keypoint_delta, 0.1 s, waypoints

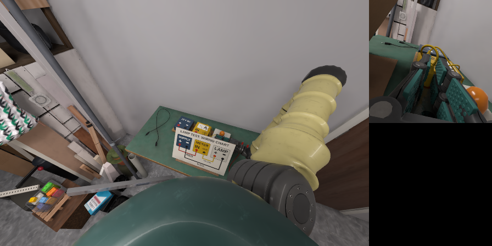R 228 721 487, -85 1 53, 53 -1 85, 12. Base. Head -34 49. Camera 814, 0 75 66, 100 0 0

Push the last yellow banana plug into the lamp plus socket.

R500499498491502485508501513 B500500500 E505500
